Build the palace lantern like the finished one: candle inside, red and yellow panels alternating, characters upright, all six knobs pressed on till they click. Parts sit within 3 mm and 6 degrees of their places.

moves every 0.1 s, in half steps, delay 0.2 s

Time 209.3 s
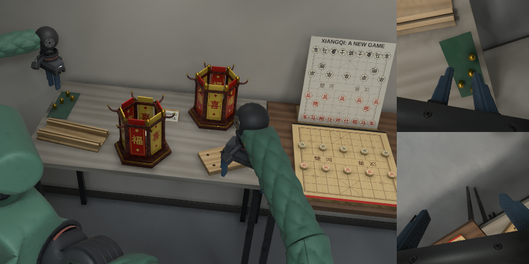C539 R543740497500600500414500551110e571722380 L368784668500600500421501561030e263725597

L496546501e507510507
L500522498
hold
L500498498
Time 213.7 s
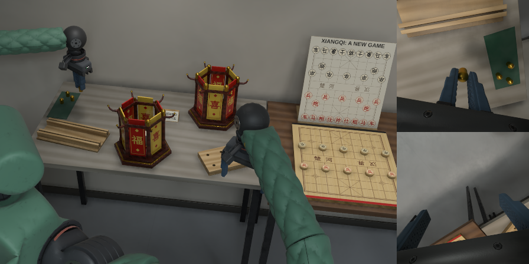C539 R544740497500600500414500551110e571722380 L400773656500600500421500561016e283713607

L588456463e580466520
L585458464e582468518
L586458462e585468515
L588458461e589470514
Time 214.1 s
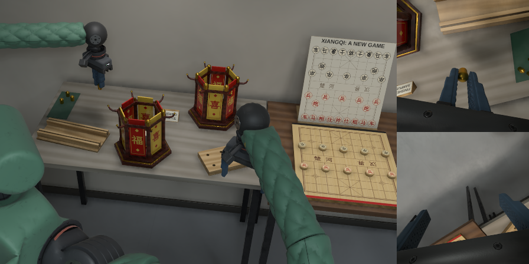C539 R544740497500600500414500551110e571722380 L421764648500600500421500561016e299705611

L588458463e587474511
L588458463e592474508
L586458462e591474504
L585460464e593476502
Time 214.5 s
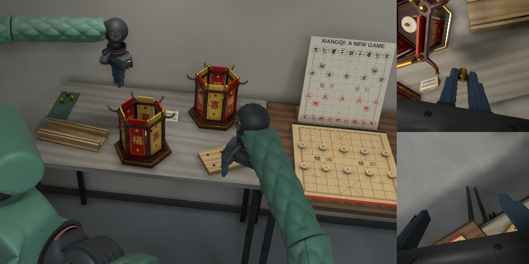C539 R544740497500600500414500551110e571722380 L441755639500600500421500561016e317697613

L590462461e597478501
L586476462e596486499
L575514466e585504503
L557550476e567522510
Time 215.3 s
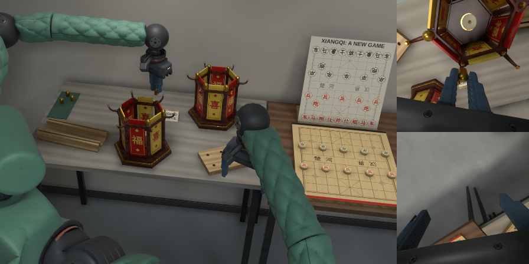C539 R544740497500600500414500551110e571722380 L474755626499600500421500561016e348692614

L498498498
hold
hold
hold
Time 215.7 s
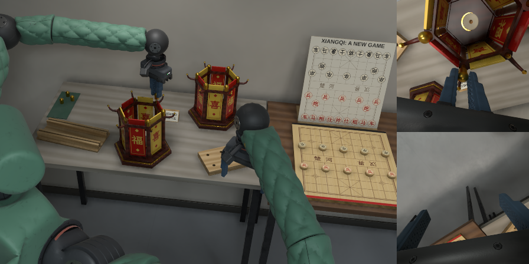C539 R544740497500600500414500551110e571722380 L474758625500600500421500561016e348694614

hold
hold
L496496499
L494496499
hold
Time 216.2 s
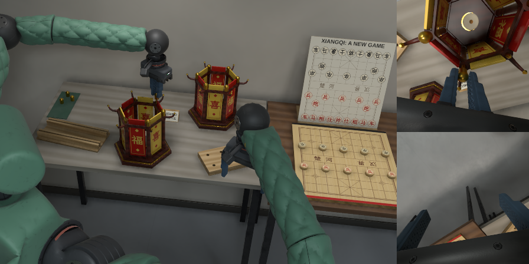C539 R544740497500600500414500551110e571722380 L474758626500600500421500561016e348694614

hold
hold
L496500499
L496504499500502500500
L496510499
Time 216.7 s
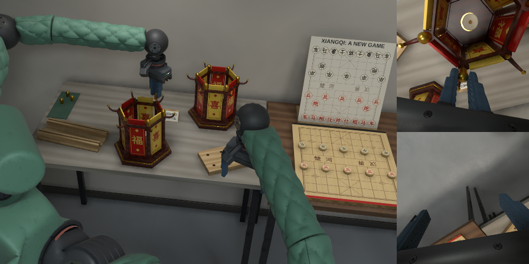C539 R544740497500600500414500551110e571722380 L474758626500600500421500561016e347694615

L496514499
L496510499
hold
hold
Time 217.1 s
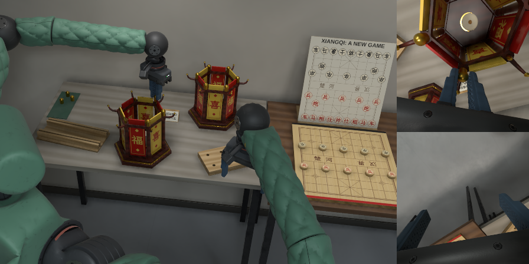C539 R544740497500600500414500551110e571722380 L474761626500600500421500562016e347695615

hold
L498498500500500500510
L498498500500500500508
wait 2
L496490499
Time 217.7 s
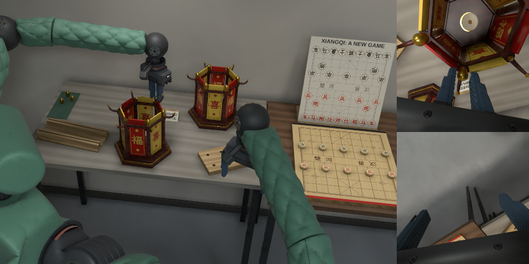C539 R544740497500600500414500551110e571722380 L474761626500600500421500562025e347695615

L493482503
L491480505500500498476
hold
hold
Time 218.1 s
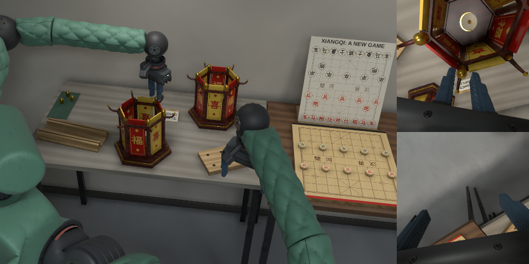C539 R544740497500600500414500551110e571722380 L473760626500600500421500562024e347695615

hold
L498504498
L498514498
L498522500e516510503
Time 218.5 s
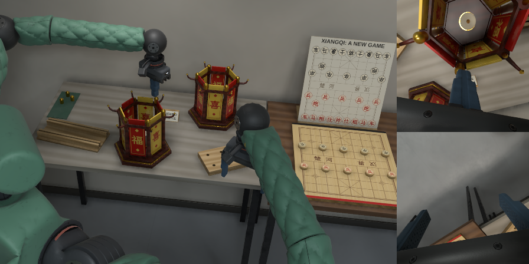C539 R544740497500600500414500551110e571722380 L473759626500600500421500562000e346695615

L496528501
L496532499
L498532502
hold
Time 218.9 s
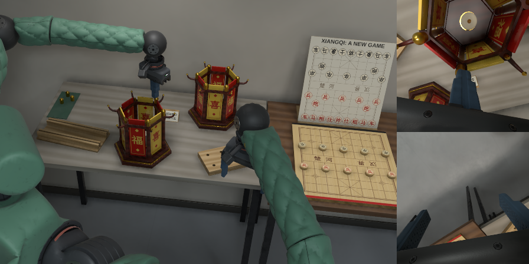C539 R543740496500600500414500551110e571722380 L473760626501600500421501562000e346695615

hold
hold
hold
L494512499
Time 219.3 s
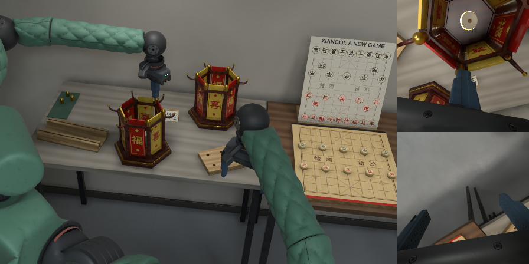C539 R544740497500600500414500551110e571722381 L473760626502600500421501562000e347695615

L492490501
L478458508
L458432517500500500530e477478492
L432450527e456488496
L412488539e438512503
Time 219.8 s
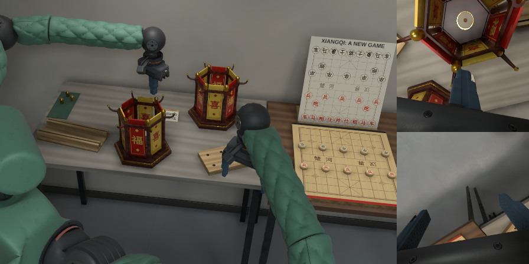C539 R544740497500600499414500551110e571722380 L471755628500600500421501562000e345695615

L409516547e436526507
L410526549e436530505
L413528546e438530503
L409526545e437532501
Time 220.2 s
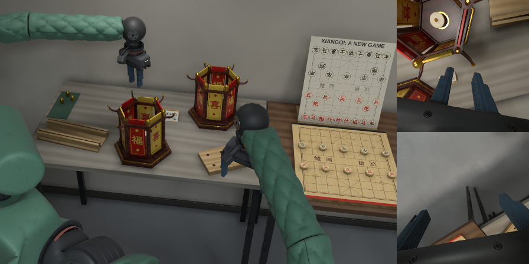C539 R543740497500600500414500551110e571722380 L452753637501600500421501562030e329695614

L409524543e439530499
L409526543e441532498
L409528547e442532496
L409528547e444532494
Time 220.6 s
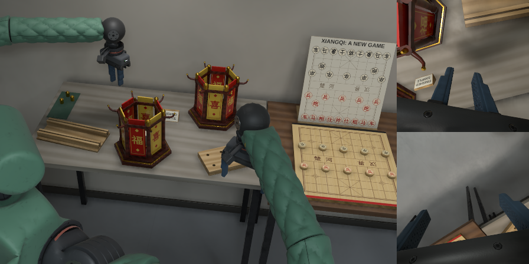C539 R544740497500600500414500551110e571722380 L433760647501600500422501562030e312701613

L409526545e446532493
L411526543e451532491
L409528545e451530489
L411526545
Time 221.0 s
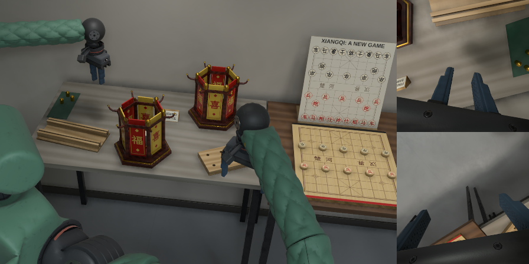C539 R544740497500600500414500551110e571722380 L413767658501600500421501562030e297707611

L409528547
L411528545
L411528543e464524488
L411532543e464522486
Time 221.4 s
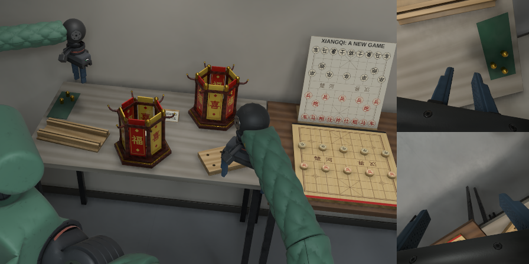C539 R543740497500600500414500551110e571722380 L394773668501600500421501562030e283715607

L418544540e471530491
L431562535e479532494
L451578526e490530500
L467586516e499530506
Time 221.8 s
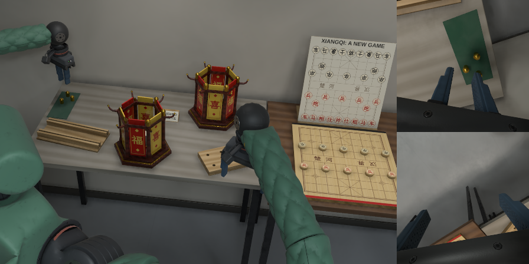C539 R543740497500600500414500551110e571722380 L375782677501600499421501562030e273721603

L485568505
L494544499
L498520498
L501506496
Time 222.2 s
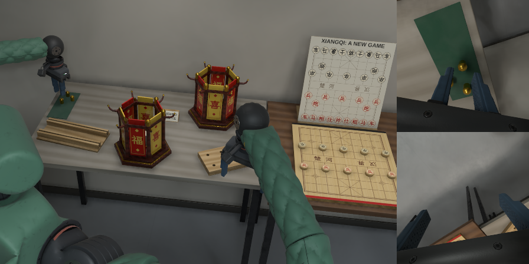C539 R543740497500600500414500551110e571722380 L369799681501600499421501562030e270727603

L500500498
hold
hold
hold
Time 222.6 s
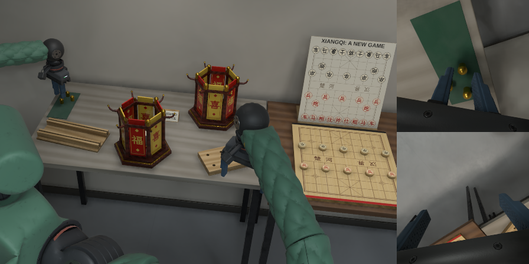C539 R543740497500600500414500551110e571722380 L369801681501600500421501562030e270728603

hold
L500496498
L502496498
L502496498
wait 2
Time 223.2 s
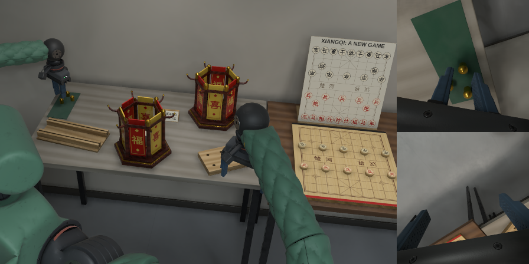C539 R543740497500600500414500551110e571722380 L370801681501600500421501562030e270728603

L500508498
L498520498502500502500
L498526498
L500522498
L498514498
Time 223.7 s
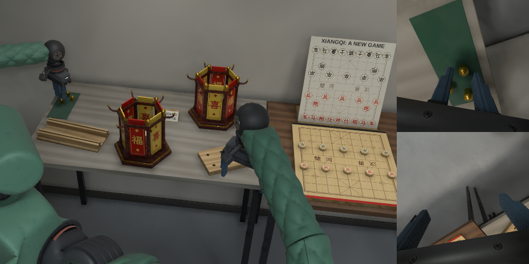C539 R543740497500600500414500551110e571722380 L370804681500600500421500562030e271729603

hold
hold
L500496500500500500470
hold
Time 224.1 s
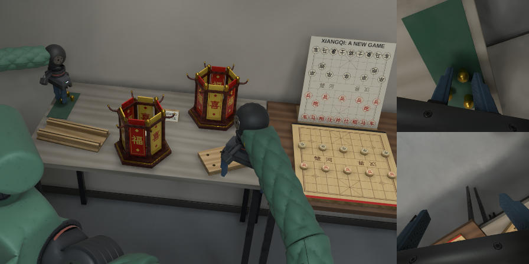C539 R543740497500600500414500551110e571722380 L370807681499600500421499562030e271730604

hold
hold
hold
hold
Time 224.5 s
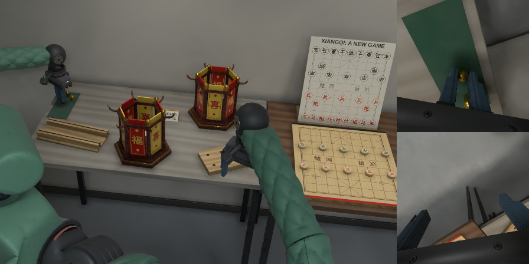C539 R543740497500600500414500551110e571722380 L370807681499600500421499562016e271730604

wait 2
L500476498e508492503
L501454496e508480501
L509428485
L521410475
L536414460
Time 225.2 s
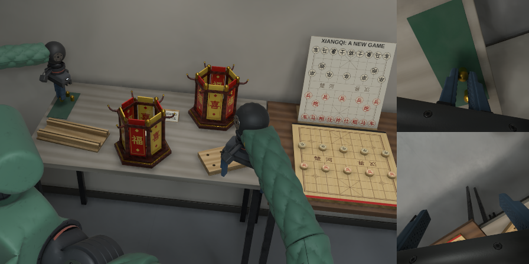C539 R543740497500600500414500551110e571722380 L370803681500600500421500562016e271728603

L550428444e523470508
L560440435e525468508
L563450430e529472511
L563458428e529476511
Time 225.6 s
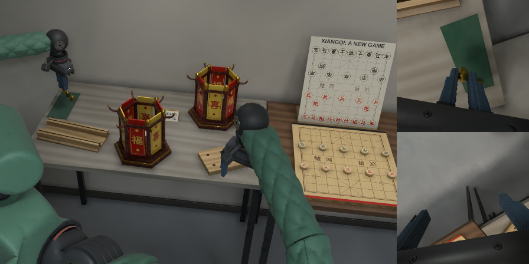C539 R543740497500600500414500551110e571722380 L377785672499600501421499562016e272722603

L565458428e536474514
L566456426e540472515
L566456426e540468513
L566458426e544468514
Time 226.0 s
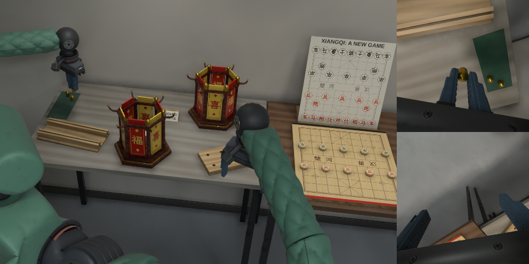C539 R543740497500600500414500551110e571722380 L392776657499600501421499562016e277716604

L566458426e548468515
L563458428e550468515
L566456426e554466514
L563458428e559464512
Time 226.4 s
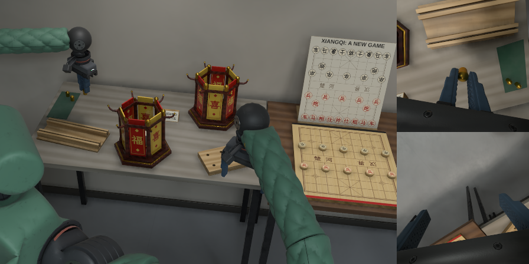C539 R544740497500600500414500551110e571722380 L407767641499600501421499562016e285709606

L566458426e561466513
L563456428498500498500e563462509
L563458428e566462507
L564456426e570462506
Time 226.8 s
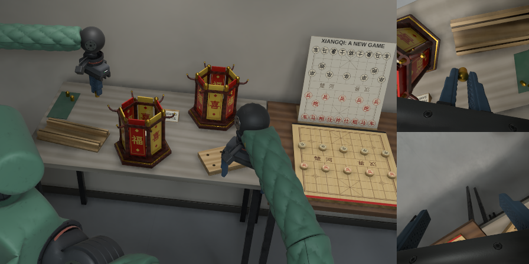C539 R544740497500600500414500551110e571722380 L422757625499600501421499562016e296701608

L563458428e572462505
L566464426e577462503
L563478428e577468503
L551516440
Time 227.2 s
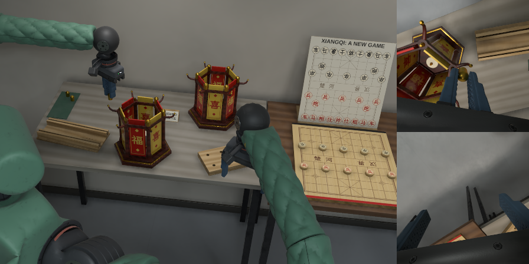C539 R544740497500600500414500551110e571722380 L437749608500600500421500562016e310691609

L541550452
L521556473
L503540492
L496524497
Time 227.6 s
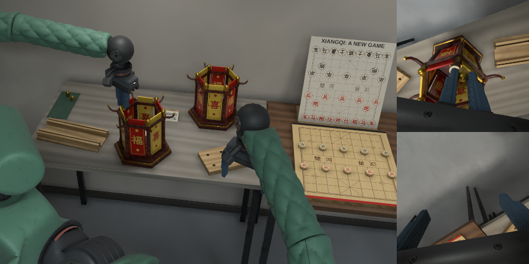C539 R544740497500600500414500551110e571722380 L449752595499600500421499562016e324687610

L496508497
Le512498500
hold
hold
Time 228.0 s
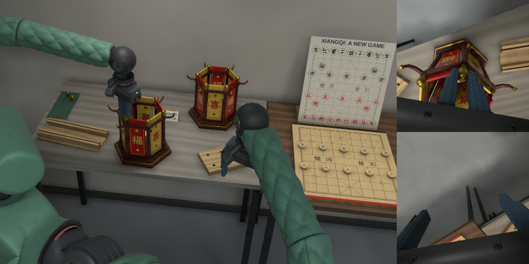C539 R543740497500600500414500551110e571722380 L450758594500600500421500562016e325690611

hold
hold
hold
hold
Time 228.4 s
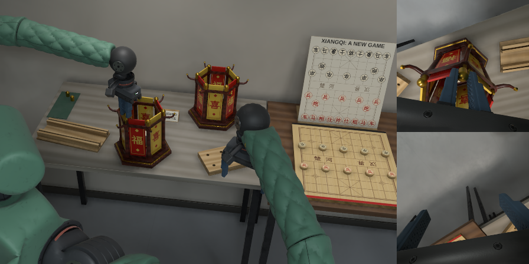C539 R544740497500600500414500551110e571722380 L450758594500600500421500562016e325689611

L494498499
hold
hold
hold
L496504499
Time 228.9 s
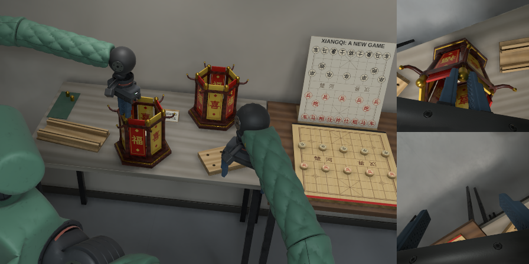C539 R544740497500600500414500551110e571722380 L449758594500600500421500562016e325689611

L496510499500498500500
L498512502
L498508500
L498504500
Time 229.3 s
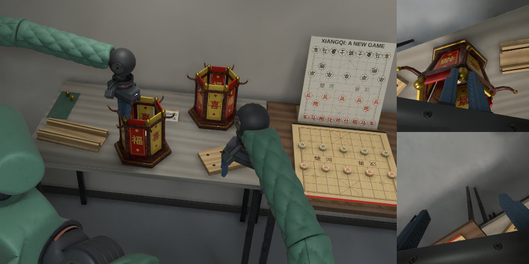C539 R544740497500600500414500551110e571722380 L449760594500600500421500561016e325690611

hold
hold
L496498497500500500510
L496498497500500500508
hold
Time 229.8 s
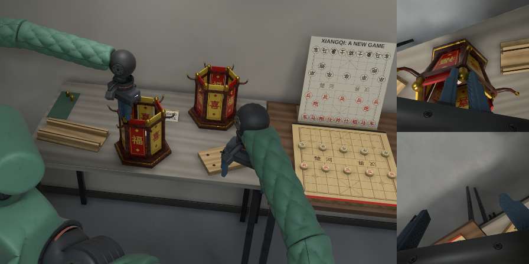C539 R544740497500600500414500551110e571722380 L449761594500600500421500561016e325691612

hold
hold
hold
L498496500
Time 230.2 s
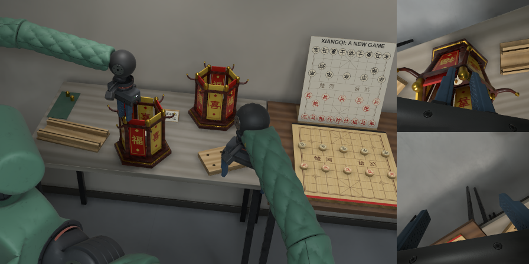C539 R544740497500600500414500551110e571722380 L449761594500600500421500561024e325691612

L495488503
L491480505500500498476
L491484503
hold
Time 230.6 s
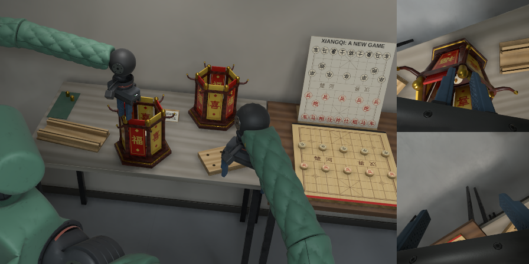C539 R544740497500600500414500551110e571722380 L449760594500600500421500561014e325690612

hold
L498500500
L498508500
L498518498
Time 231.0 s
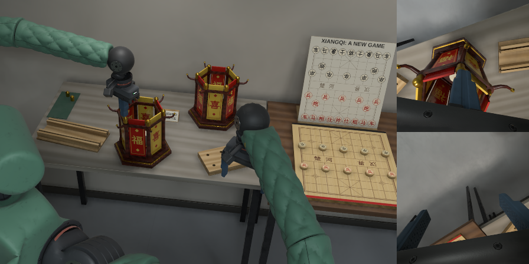C539 R544740497500600500414500551110e571722380 L449759595500600500421500561000e323690611

L496524497
L496532499e515510507
L498532502e515510507
hold
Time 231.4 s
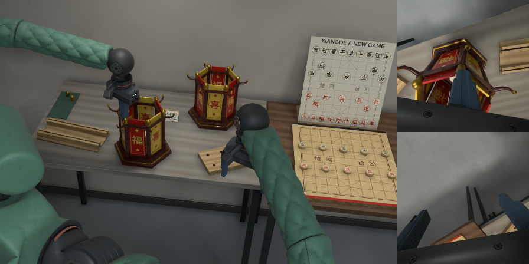C539 R543740496500600500414500551110e571722380 L449760594501600500421501561000e324691612

hold
hold
hold
L494510499
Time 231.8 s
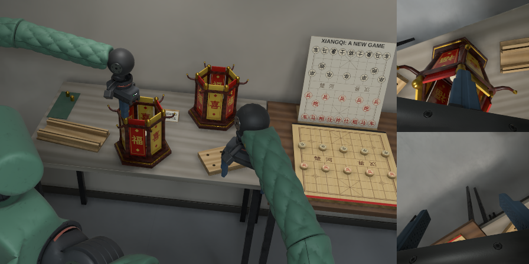C539 R544740497500600500414500551110e571722380 L449760595501600500421501561000e324691612

L491486503
L480456519
L465434537502500500530e470486489
L447458558e457502492
